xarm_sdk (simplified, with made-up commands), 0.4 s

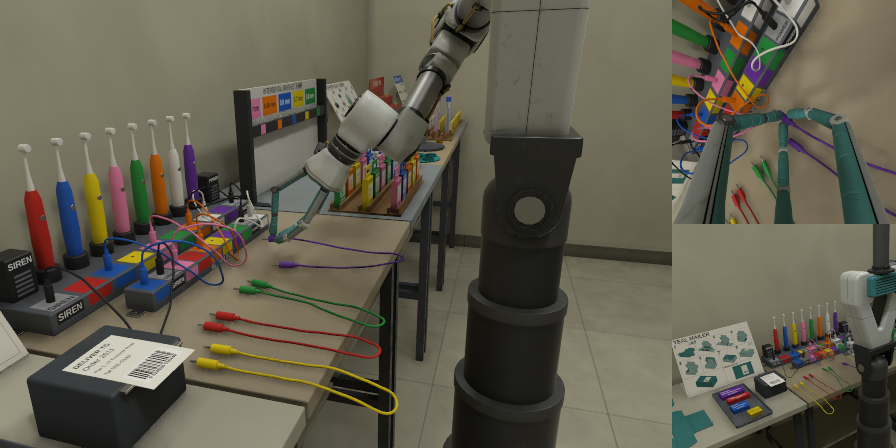R 438 -254 52, 61 6 -79, -78 -8 -61, 9, tips 0 -10 198, 11 5 199, -11 5 199. Base. Camera 45 644 391, 28 -91 -31, -96 -29 -1
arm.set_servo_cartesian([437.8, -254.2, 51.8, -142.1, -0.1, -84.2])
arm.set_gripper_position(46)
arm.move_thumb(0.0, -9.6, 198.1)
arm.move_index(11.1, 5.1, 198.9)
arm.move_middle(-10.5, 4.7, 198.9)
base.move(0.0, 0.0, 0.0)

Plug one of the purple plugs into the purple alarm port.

arm.set_servo_cartesian([490.9, -273.5, 108.7, -141.1, -0.2, -86.1])
arm.set_gripper_position(0)
arm.move_thumb(0.0, -8.2, 197.5)
arm.move_index(3.1, 3.9, 196.7)
arm.move_middle(-2.8, 2.8, 196.1)
base.move(0.0, 0.1, 0.0)
